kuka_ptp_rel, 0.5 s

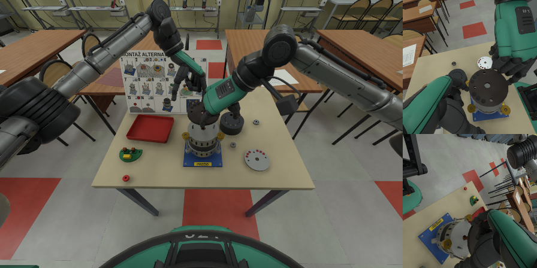R joints 70 46 -60 121 86 -78 -38, 398 -51 1062, 29 -9 -95, -19 97 -15, 58, tips 14 -3 125, 15 96 125, 6 44 75, -10 40 66, -21 39 60. L joints 79 21 -61 69 95 -96 -21, 494 39 1067, -39 15 -91, -22 94 26, 58, tips 15 3 125, 16 -97 125, 7 -43 74, -10 -40 66, -22 -39 60. Torso joints 315. Base. Head 0 48. Camera 104 0 1365, 63 0 -78, 0 -100 0

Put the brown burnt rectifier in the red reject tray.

R: PTP_REL {A1 1.82, A2 -0.75, A3 1.26, A4 -0.57, A5 1.78, A6 -1.91, A7 0.64}
R: GRIP(56.2)
L: PTP_REL {A1 1.45, A2 -0.34, A3 0.88, A4 -0.37, A5 0.57, A6 -1.58, A7 0.78}
L: GRIP(55.0)
